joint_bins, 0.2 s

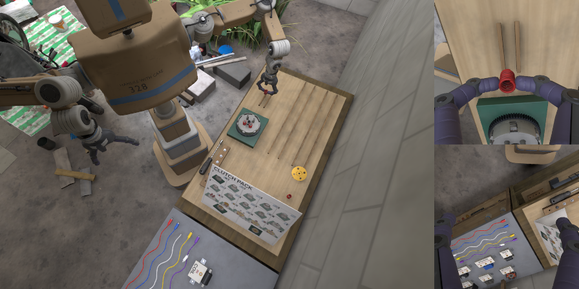R joints 143 27 -112 105 -83 46 71, 340 -227 1274, 0 0 -100, 0 100 0, 126, tips 0 -74 146, 0 74 147. L joints 67 93 -91 107 -66 -6 -50, 218 548 949, 0 0 -100, 88 47 0, 15, tips 0 17 130, 0 -15 130. Torso joints 629. Base. Camera 755 -20 1961, -36 16 -92, 48 88 -4

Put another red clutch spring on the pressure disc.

128 128 128 128 128 128 128 255 128 128 128 128 128 128 131 114 135 136 116 123 121 0 128 128 128 128 128 128 128 128 128 128
